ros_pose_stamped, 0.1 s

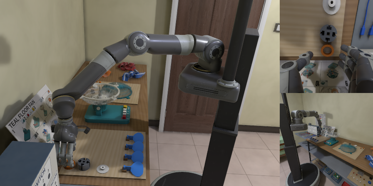R 541 531 68, -1 0 -100, -31 95 0, 85, tips 0 -55 176, 30 53 178, 0 53 179, -30 53 178. Base. Camera -50 1240 805, 32 -85 -42, -93 -37 6
pose: {position: {x: 0.5413, y: 0.5315, z: 0.0685}, orientation: {x: 0.158, y: -0.987, z: 0.001, w: 0.006}}
gripper: {position: 0.0848}
thumb: {thumb_x: 0.0000, thumb_y: -0.0554, thumb_z: 0.1759}
index: {index_x: 0.0303, index_y: 0.0532, index_z: 0.1783}
middle: {middle_x: 0.0000, middle_y: 0.0528, middle_z: 0.1786}
ring: {ring_x: -0.0303, ring_y: 0.0527, ring_z: 0.1784}
base: {forward: 0.0000, left: 0.0000, turn_left: 0.000}

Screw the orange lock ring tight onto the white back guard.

pose: {position: {x: 0.5411, y: 0.5322, z: 0.0692}, orientation: {x: 0.157, y: -0.988, z: 0.000, w: 0.003}}
gripper: {position: 0.0855}
thumb: {thumb_x: 0.0000, thumb_y: -0.0550, thumb_z: 0.1759}
index: {index_x: 0.0303, index_y: 0.0535, index_z: 0.1783}
middle: {middle_x: 0.0000, middle_y: 0.0528, middle_z: 0.1785}
ring: {ring_x: -0.0303, ring_y: 0.0531, ring_z: 0.1784}
base: {forward: 0.0002, left: 0.0000, turn_left: 0.000}
